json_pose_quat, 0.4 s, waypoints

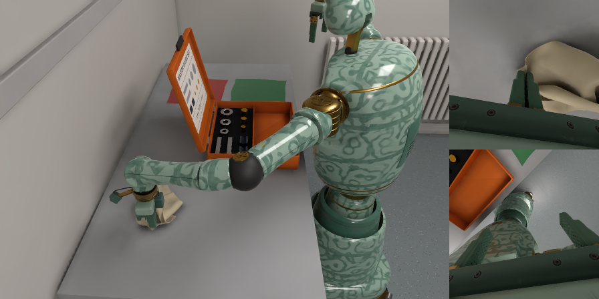R 294 -187 367, 0 0 -100, 0 -100 0, 110. L 438 638 24, -1 0 -100, 57 -82 -1, 2. Base. Camera -151 1086 861, 45 -64 -62, -83 -56 -2
{"right": {"position": [0.294, -0.187, 0.367], "rotation": [0.000, -1.000, 0.000, 0.001], "gripper": 0.110}, "left": {"position": [0.438, 0.638, 0.024], "rotation": [0.002, -0.954, -0.299, 0.003], "gripper": 0.002}, "base": [0.000, 0.000, 0.000]}

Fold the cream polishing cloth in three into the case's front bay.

{"left": {"position": [0.440, 0.630, 0.064], "rotation": [0.002, -0.954, -0.299, 0.004], "gripper": 0.000}}
